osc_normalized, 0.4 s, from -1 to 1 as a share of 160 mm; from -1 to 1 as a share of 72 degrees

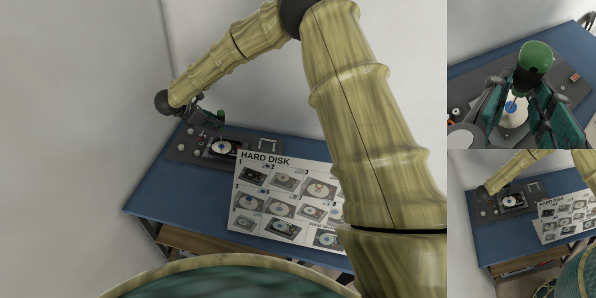R 781 -65 187, 24 -72 -65, -95 -31 -1, 31. Base. Head -8 46. Camera 130 -11 701, 69 -9 -72, -13 -99 0

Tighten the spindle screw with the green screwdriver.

[0.016, 0.004, -0.001, -0.003, 0.002, -0.086, 1.00, 0.000, 0.000, 0.000, 0.000, 0.000]
